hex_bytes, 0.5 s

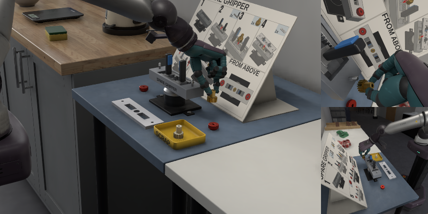R 137 489 1284, 25 91 -32, 79 0 61, 3, tips 15 33 124, 16 58 126, 7 44 66, -10 41 59, -21 41 54. Base. Camera 577, 0 39 92, 100 -1 0

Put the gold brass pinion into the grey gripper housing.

74A7DD2317BB80C7B4FFF800800800800800800800800800800800800800800800800800800
